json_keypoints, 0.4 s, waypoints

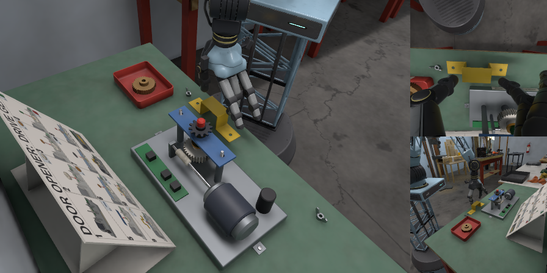R 543 45 93, 0 0 -100, 42 91 0, 89, tips 0 -57 176, 30 124 157, 0 55 179, -30 124 157. Camera 1167 286 676, -61 -26 -75, -46 89 7
{"arm": {"points": [543.2, 44.8, 213.3, 520.0, -4.5, 93.3, 566.2, 94.1, 93.2], "thumb": [0.0, -57.3, 175.9], "index": [30.3, 124.5, 156.7], "middle": [0.0, 54.9, 178.6], "ring": [-30.3, 124.4, 156.9]}}

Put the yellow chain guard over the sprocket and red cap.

{"arm": {"points": [541.8, 41.4, 167.5, 518.6, -8.0, 47.6, 564.6, 90.7, 47.5], "thumb": [0.0, -56.9, 175.4], "index": [30.3, 124.5, 156.6], "middle": [0.0, 55.3, 178.6], "ring": [-30.3, 124.3, 156.9]}}
